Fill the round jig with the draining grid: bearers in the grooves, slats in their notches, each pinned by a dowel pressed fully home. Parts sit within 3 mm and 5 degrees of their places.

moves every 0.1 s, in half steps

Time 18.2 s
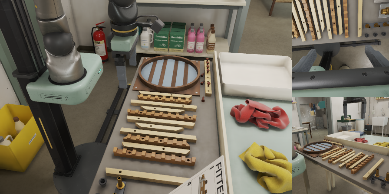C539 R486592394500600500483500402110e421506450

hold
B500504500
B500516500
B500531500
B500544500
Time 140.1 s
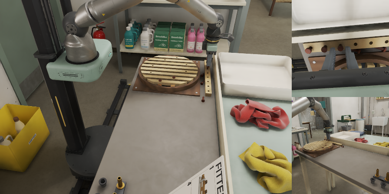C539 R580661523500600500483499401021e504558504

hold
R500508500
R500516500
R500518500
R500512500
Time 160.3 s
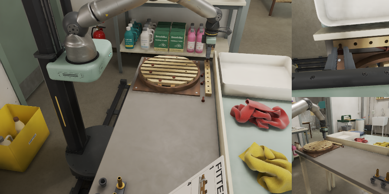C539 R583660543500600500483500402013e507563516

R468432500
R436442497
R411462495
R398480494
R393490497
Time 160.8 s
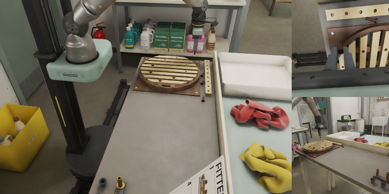C539 R565649542501600500483500401013e494541512

R392496494
R392498494e448444489
R394502495
R400506495
R413508496
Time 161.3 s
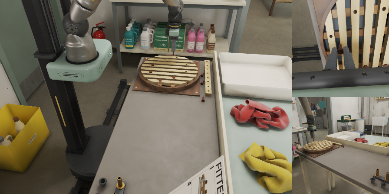C539 R533649541501600500483500401013e479525511

R430510497
R453514498
R477516499
R492512499
hold
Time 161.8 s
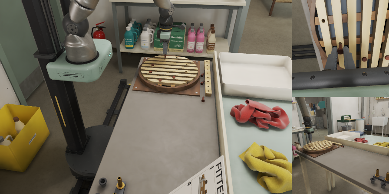C539 R524652540500600500483500401013e476522512

hold
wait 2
R499508502
R499516502
R500518500
R501516498
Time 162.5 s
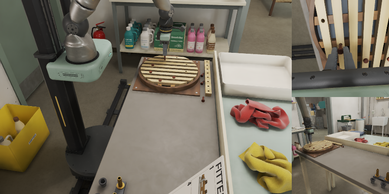C539 R524654541500600500483500401013e477524513

R500518500
R500522500
R500520500
R500520500
R500522500
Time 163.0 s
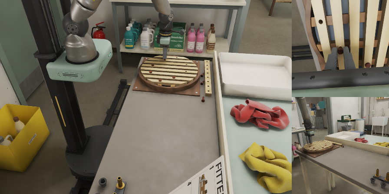C539 R524660540500600500483500401013e481526514

R500524500
R500526500
R500522500
hold
R499510502
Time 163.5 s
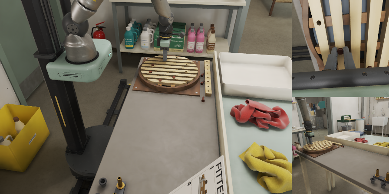C539 R524663540500600500483500402013e482528515

R499506502
R498502499
R498500499
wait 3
R500500500500500500510
R500500500500500500508
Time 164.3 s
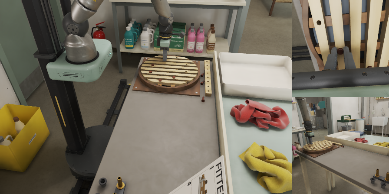C539 R524663540500600500483500401024e482528515

hold
hold
R503492499
R505478498
R527472487500500500523
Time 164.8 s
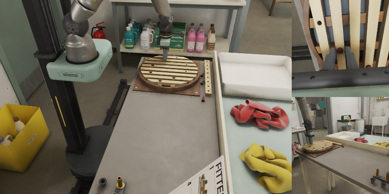C539 R524660540500600500483500401021e481527514

R557478472
R580488458
R594492452e534534460
R596498451e540542460
R597502449
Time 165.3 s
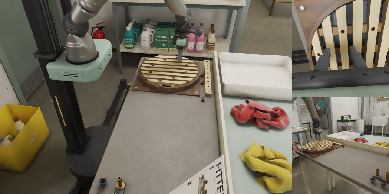C539 R546657529500600500483500401044e488533504

R596506451
R596512451
R585522457
R567534465
R542536476
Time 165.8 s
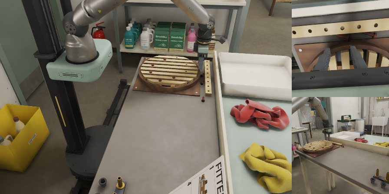C539 R570662517500600500483500401044e499549499

R520534489
R505522498
hold
R499502502
hold
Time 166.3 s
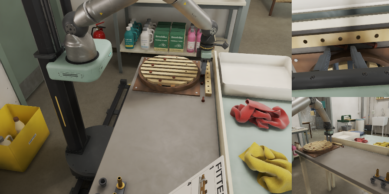C539 R572667515500600500483500401044e502554498

hold
hold
R498508499
R498518499
R500522500
R500520500
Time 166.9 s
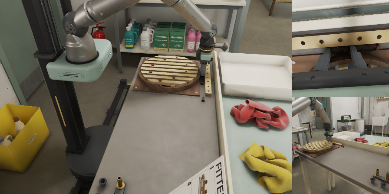C539 R572670515500600500483500401044e503556499

R500516500
R500514500
R500510500
R500506500
hold
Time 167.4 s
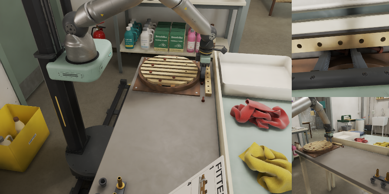C539 R572673515500600500483500401044e504558499

R500500500500500500460
R500500500500500500460
R500500500500500500465
hold
R500496500
R500482500
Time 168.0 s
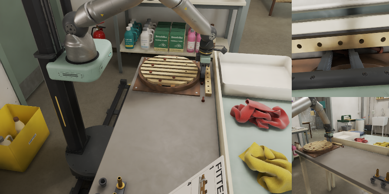C539 R572673515500600500483500401035e504557499

R499464497
R492446482
R484440461
R472454432e465460453
R462476408
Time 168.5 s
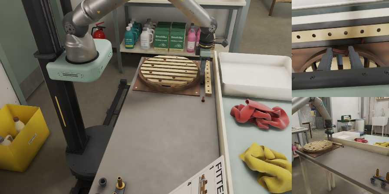C539 R569660507500600499483500401035e497548493

R456492397
R455498399
R458500398
R459504396
R459510401
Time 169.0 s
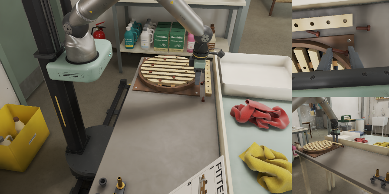C539 R556659478500600500483500401035e488542478

R462516410
R468528426
R476540444
R487544469
R495542487e510526482
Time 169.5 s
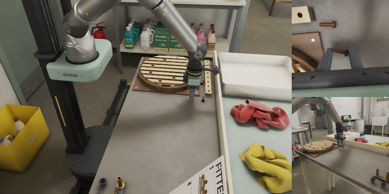C539 R549668460500600500483500401035e485546468

R500534496
R500524500
R500510500
R500502500
hold
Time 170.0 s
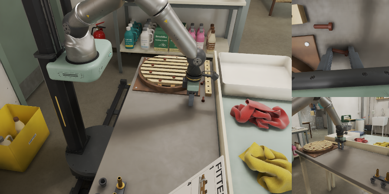C539 R548673459500600500483500401035e487549466

hold
hold
R500500500500500500510
R500500500500500500507
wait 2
R500498500
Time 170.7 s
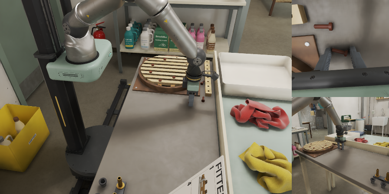C539 R548673459500600500483500401042e487549466

R500482500
R498464499502504501479
R496464498511524505500
R496472498520544510500
R496484498523554512500
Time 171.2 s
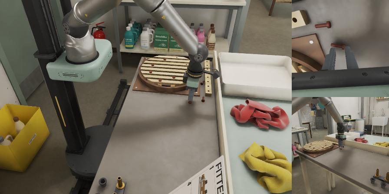C539 R548667459498600505470504405021e483547465

R496490500525558513500
R497494501527558513500
R499496502527558513500
R499496502527558513500
R500496500528560512500
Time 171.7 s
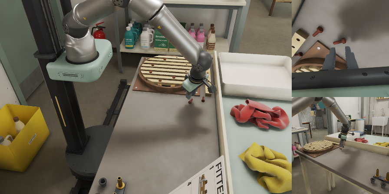C539 R547664459497594534420518443021e481552457

R500498500528560512500
R503496499525558513500e480516466
R503498499525558513500
R503500497527560513500
R503500497528560512500
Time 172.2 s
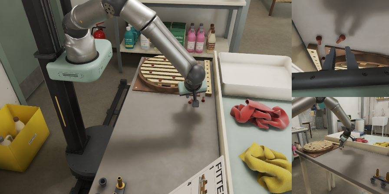C539 R548663459512583555401514502021e476556448

R503500497526556511500
R502502494521550511500
R502506494520542510500
R502514496513528505500
R499520497506512502500
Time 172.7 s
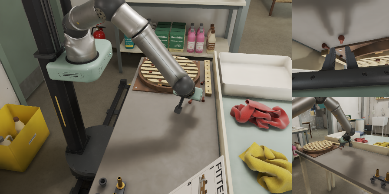C539 R548664458530573561410501544021e471557443

R500514500500504500500
hold
R500500500
hold
hold
R498500506
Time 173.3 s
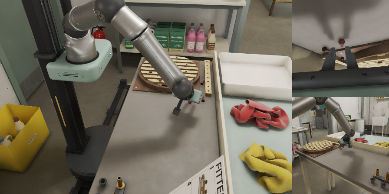C539 R548667458532573560412500547021e471558442

R496502509
R498508506500502500500
R499516502
R500518500
R500516500
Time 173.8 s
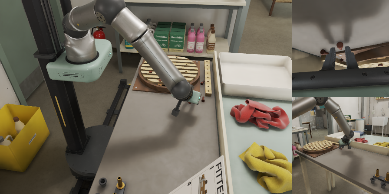C539 R548670459532573560412500547021e471560442

R500512500
R500508500
hold
R500502500500500500479
hold
hold
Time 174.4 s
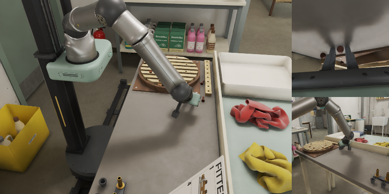C539 R548672459532573560412500547021e472561441

hold
hold
hold
R500496500
R500480500
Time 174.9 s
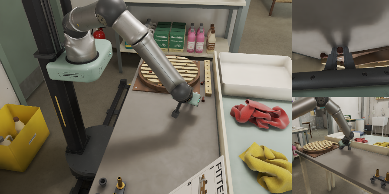C539 R548672459532573560412500547013e472561441

R501460503
R500434511497498501500
R499416523491494501500
R497428549472484499500
R496452566455474499500
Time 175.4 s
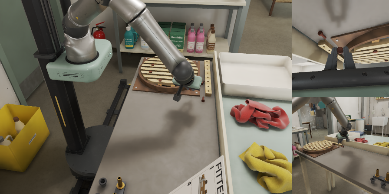C539 R548656463531577556410503544013e469544452

R498474568446468499500
R496490561442468498500
R498498556442468498500
R500498552442468500500e523460627
R501500550440468499500e520470628
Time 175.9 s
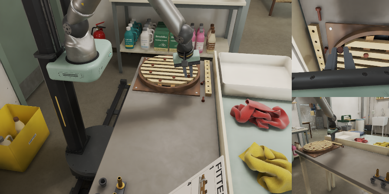C539 R547651482520597513402520505013e475527484

R501500550442468498500e517480631
R501500550444468498500e513490635
R502500548444470498500e510500636
R503498551444470498500e507510639
R505498556444470498500e501520637
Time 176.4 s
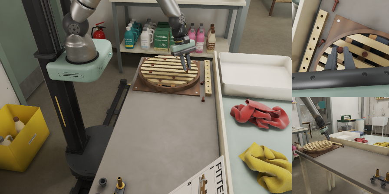C539 R548650496525592469407514465013e478525520

R504502558449472498500
R505506556454476496500
R505512545468484498500
R503518529
R500514511
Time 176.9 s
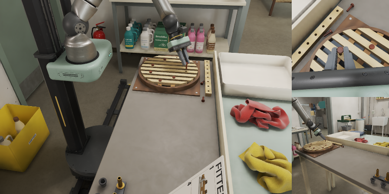C539 R549653509534577446415500447013e478533547

R498506504500500500500
hold
hold
R501508498498500504500
R501516498497500507500
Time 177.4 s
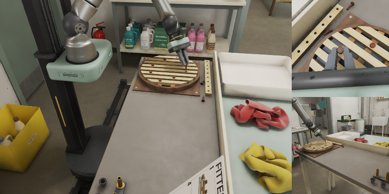C539 R549654510533577445415499447013e479534547

R502518501
R500514500
R500514500
R500522500
R502520501
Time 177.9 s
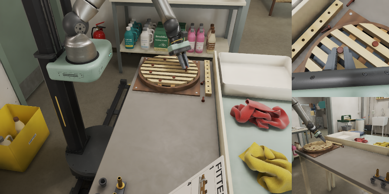C539 R549659509532577445415496447013e482538549

R500514500
R500510500
hold
hold
R500504500502500501510
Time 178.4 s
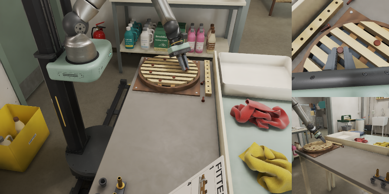C539 R549660509532577445415496447013e482539550

R500504500502500501509
hold
hold
hold
R500498500507500505500
R500498500517500511500
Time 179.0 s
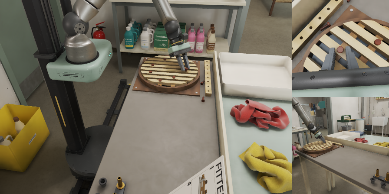C539 R549661510529580448416496447022e483538547

R498498499528500516500
R499496502537502520500
R502494501544502525500e515476361
R503494499546500526500
R502494501543500522500
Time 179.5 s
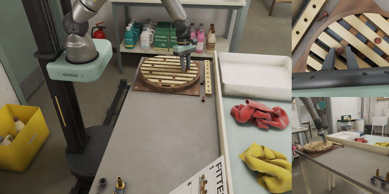C539 R549660509510598481415498447022e487532515

R502494501537500520500
R502498501528500516500
R501500498520500510500
hold
R500500500504500502478
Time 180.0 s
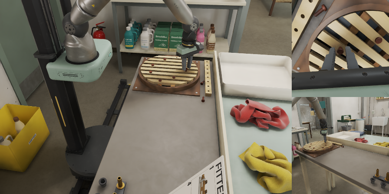C539 R549659509501600499416500446020e488535497

hold
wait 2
R500502500
R500506500
R500512500
R500520500
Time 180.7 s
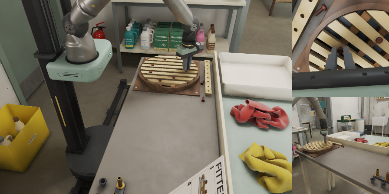C539 R549659509500600500416500446013e488535496

R500524500
R500528500
R500524500
hold
R499512502
R499508502
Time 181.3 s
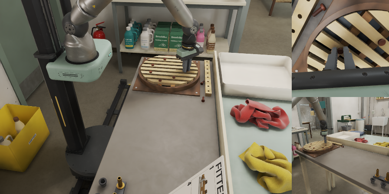C539 R549662509500600500415500447013e490537497

R499504502
hold
hold
R499502502500500500510
R499502502500500500508
hold
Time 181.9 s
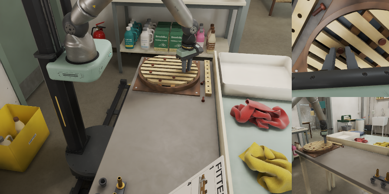C539 R549663510500600500416500447021e489537497

hold
R503492499
R506476496
R517470490500486500524
R533478479500464500500
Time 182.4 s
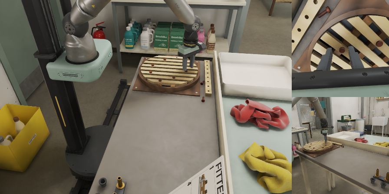C539 R551658509500600500418500443036e488535496

R544488473500448500500
R546494472500440500500
R544502473500436500500
R544508473500438500500
R543520475500446500500
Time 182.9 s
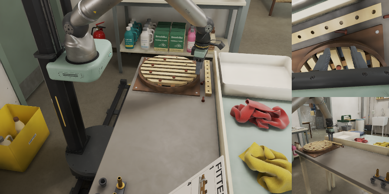C539 R563657501500600500461500408045e493544486

R538536477500458500500
R527542483500474500500
R514536493500488500500
R504524500
hold
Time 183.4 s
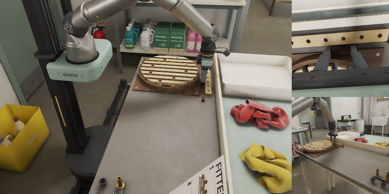C539 R569666497499600500483500401045e498554483

R500502500
hold
hold
R498508499
R498518499
R500522500
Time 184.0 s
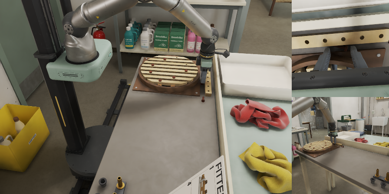C539 R569669497500600500483500401045e499555483

R501520498
R501516498
R500514500
R499508502
R500504500
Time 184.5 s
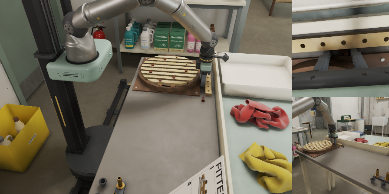C539 R569673497500600500483500402045e500558483

R500502500
R500502500500500500460e499502493
R500500500500500500460
R501500498500500500460
R500500500
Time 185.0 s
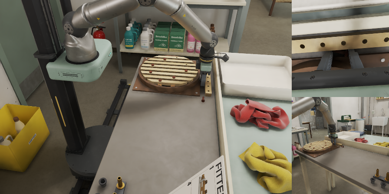C539 R569673497500600500483500401035e500558482

R500496500
R500482500
R497466497
R485456474
R471456449
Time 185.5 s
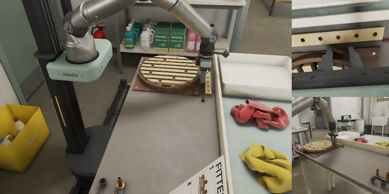C539 R568667495500600500483500401035e497553481

R458470424
R449490409500500500500
R446502406
R448506411e461490449
R456514423e470500453
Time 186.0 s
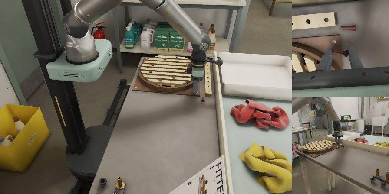C539 R554663471500600500483500402035e485546468

R465526438
R478536460
R487538479
R496530490
R499522497
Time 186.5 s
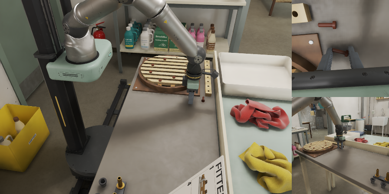C539 R548673461500600500483500401035e484550462

R500512500
hold
hold
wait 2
R500500500500500500510
R500500500500500500507
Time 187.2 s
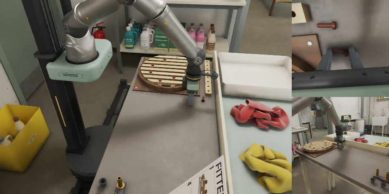C539 R548673461500600500483500401045e485550462

hold
hold
R500498500
R500482500
R500468500502504501479
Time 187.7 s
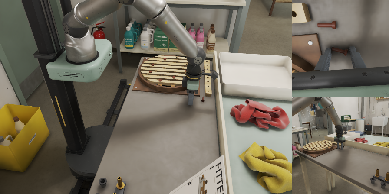C539 R548672461500600500483500402042e484549462

R498466499507518503500
R497472497517536507500
R496480498522548509500
R496488500523552512500
R497494501523554512500e489520469
